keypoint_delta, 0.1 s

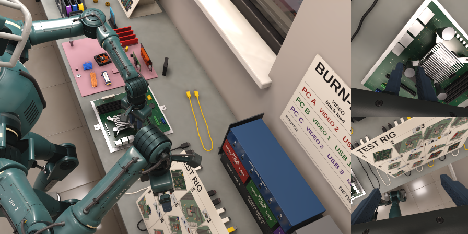R 54 807 382, 17 98 4, 22 0 -98, 110. L -33 1107 778, 1 100 1, -79 0 61, 25. Base. Camera 1170, 9 80 59, 99 -11 0

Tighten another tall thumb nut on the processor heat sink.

R500500500 L500499500491500478509500523 B500500500
